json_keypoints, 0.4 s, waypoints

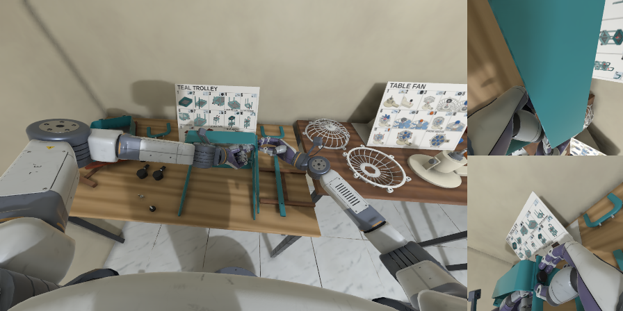R 582 -69 161, -2 100 -1, 98 2 -20, 26, tips 15 27 124, 24 67 125, 6 67 125, -10 41 65, -21 40 59. L 567 -26 156, 47 -88 3, -22 -9 97, 0, tips 17 -39 124, 17 -51 126, 6 -45 62, -10 -43 56, -22 -42 51. Base. Head 5 49. Camera 128 7 618, 65 5 -76, 8 -100 0
{"right": {"points": [584.3, -189.3, 161.9, 559.6, -69.7, 165.6, 604.3, -68.9, 156.7], "thumb": [14.7, 26.5, 124.3], "index": [23.8, 67.0, 125.3], "middle": [6.2, 67.3, 125.1], "ring": [-10.2, 40.5, 65.0], "little": [-21.3, 39.7, 58.7]}, "left": {"points": [510.6, 79.4, 152.2, 565.1, -27.2, 165.5, 569.6, -25.4, 146.1], "thumb": [17.4, -38.8, 124.4], "index": [16.5, -51.2, 125.5], "middle": [6.3, -44.6, 62.5], "ring": [-10.0, -42.8, 56.3], "little": [-21.8, -41.6, 50.9]}, "base": [0.0, 0.0, 0.000], "head": [0.082, 0.859]}

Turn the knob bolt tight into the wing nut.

{"right": {"points": [584.7, -188.2, 160.3, 564.7, -68.6, 163.8, 599.7, -67.9, 156.6], "thumb": [14.6, 31.5, 124.3], "index": [23.8, 61.8, 125.2], "middle": [6.2, 62.3, 125.1], "ring": [-10.3, 40.3, 65.0], "little": [-21.4, 38.7, 59.7]}, "left": {"points": [510.0, 78.4, 152.0, 564.4, -28.2, 165.3, 568.9, -26.5, 145.9], "thumb": [18.4, -53.8, 119.4], "index": [18.5, -38.6, 120.6], "middle": [6.3, -44.6, 62.4], "ring": [-10.0, -42.9, 56.2], "little": [-21.5, -41.6, 50.9]}, "head": [0.083, 0.859]}
